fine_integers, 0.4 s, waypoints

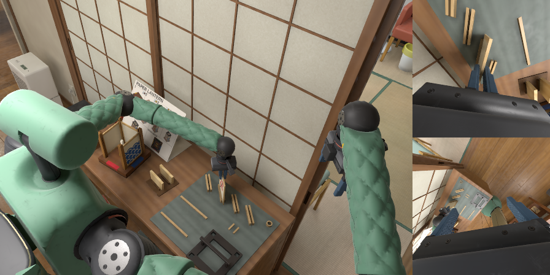R 618 -481 680, 0 0 -100, -67 -75 0, 110. L 730 -30 158, 2 -1 -100, -77 64 -2, 10. Camera -52 -600 1392, 53 46 -71, 69 -73 4
61811,-48138,68015,-29327,11175,57,11000,72969,-2988,15785,-13218,28355,-329,972

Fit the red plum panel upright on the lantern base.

61858,-48166,67982,-29324,11179,63,11000,72972,-3008,16126,-13221,28369,-459,0
